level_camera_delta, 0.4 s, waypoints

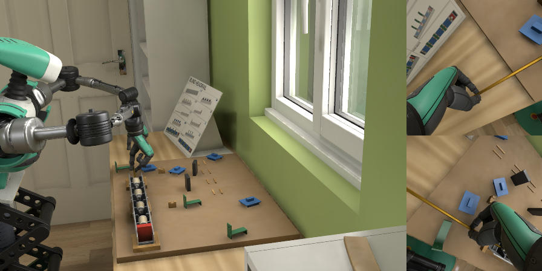R -277 640 1693, -49 87 -9, 85 49 16, 0, tips 14 39 124, 17 55 126, 6 45 63, -10 43 56, -22 42 51. L -320 638 1923, -49 87 -12, -84 -50 -19, 0, tips 16 -38 124, 16 -54 126, 7 -45 62, -10 -43 56, -22 -42 51. Base. Camera 686, -1 30 96, 100 4 0

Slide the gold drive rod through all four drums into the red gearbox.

R503500491t500509497i501490497m500499500r500499500l500500500 L502499492t500492498i501509497m500500500r500501500l500500500
